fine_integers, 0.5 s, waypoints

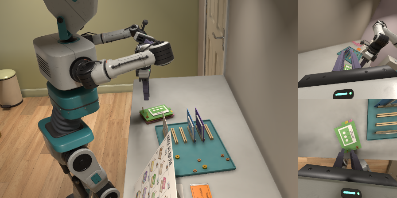R 382 -139 943, 0 0 -100, -65 -76 0, 25. L 553 -19 1119, -5 -98 -20, -88 -6 48, 22. Base. Camera -411 -1411 1761, 47 74 -49, 83 -56 -6
38241,-13929,94298,-29477,10812,-39,2456,55274,-1910,111901,15562,-9651,7287,2241,0,0,0

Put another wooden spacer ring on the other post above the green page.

45230,-23094,97931,-25357,18531,-54,2456,55278,-1925,111888,15565,-9651,7284,2241,-1,-8,-1
